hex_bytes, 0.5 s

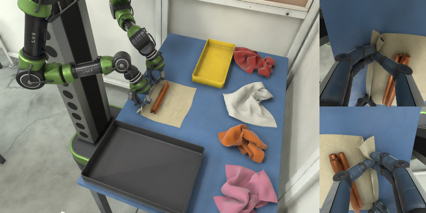R -84 875 774, 0 100 0, -93 0 37, 0, tips 0 -7 145, 12 3 147, -12 3 147. L -22 875 926, 0 100 0, 93 0 -37, 0, tips 0 6 145, 12 -4 147, -12 -5 147. Base. Camera 892, 0 75 66, 100 0 0

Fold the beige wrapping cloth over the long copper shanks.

7FE789732800800800FFF8008008008008008008008008007FD88976A800800800FFF800800800800800800800800800800800800
